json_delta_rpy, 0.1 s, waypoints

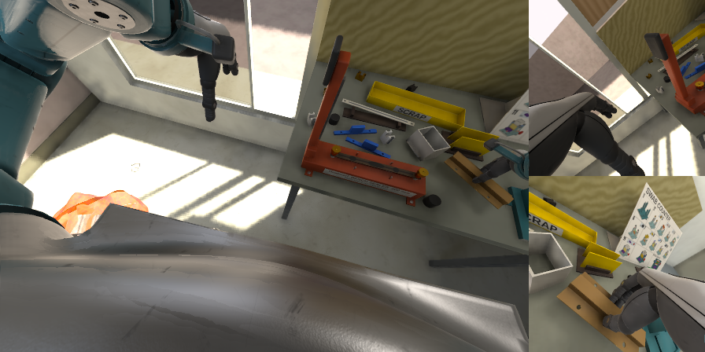R 493 -516 867, 0 1 -100, 71 -71 -1, 21, tips 14 27 125, 23 63 125, 7 63 126. L 387 158 1107, 0 0 -100, -100 0 0, 96, tips 15 12 123, 21 -106 124, 4 -106 125. Base. Camera 121 14 1360, 42 10 -90, 24 -97 0

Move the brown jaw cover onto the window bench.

{"right": {"position": {"x": 1.4, "y": -10.0, "z": -30.4}, "rotation": {"roll": -0.3, "pitch": -0.2, "yaw": -0.8}, "grip": 0.05, "thumb": {"thumb_x": 1.3, "thumb_y": 5.0, "thumb_z": -1.1}, "index": {"index_x": -0.4, "index_y": -2.5, "index_z": -0.7}, "middle": {"middle_x": -0.4, "middle_y": -3.7, "middle_z": -1.2}}, "left": {"position": {"x": 0.0, "y": 0.0, "z": 0.5}}, "base": {"forward": 0.0, "left": -0.3, "turn_left": 0.0}}
